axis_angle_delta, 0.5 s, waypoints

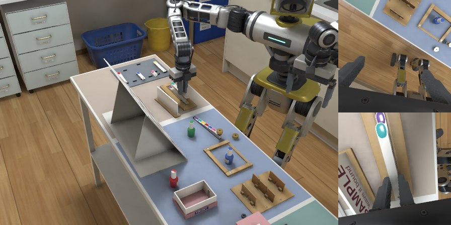R 330 -296 50, 0 0 -100, -95 31 0, 15. L 375 256 302, 0 0 -100, 0 -100 0, 110. Base. Camera 1351 576 950, -58 -54 -61, -68 73 -1

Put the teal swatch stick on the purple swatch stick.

right position: 0.0 -0.1 -0.9; rotation: 0.95 -0.30 0.10 0.1; gripper: 0.0
